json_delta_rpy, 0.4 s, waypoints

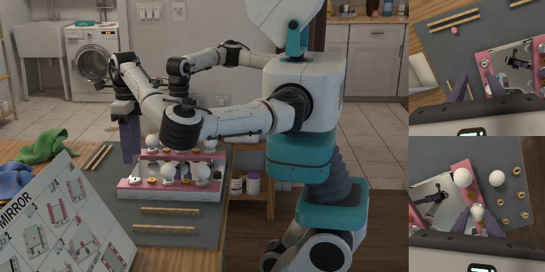R 438 33 89, 0 0 -100, -24 -97 0, 43. L 460 320 155, 0 0 -100, 13 -99 0, 54. Base. Camera -158 1362 651, 34 -87 -35, -94 -35 -2

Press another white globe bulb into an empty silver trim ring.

{"right": {"position": {"x": 0.0, "y": 0.1, "z": -12.2}, "rotation": {"roll": 0.0, "pitch": 0.1, "yaw": 0.0}, "grip": 0.27}, "left": {"position": {"x": 0.2, "y": 0.0, "z": -0.2}}}
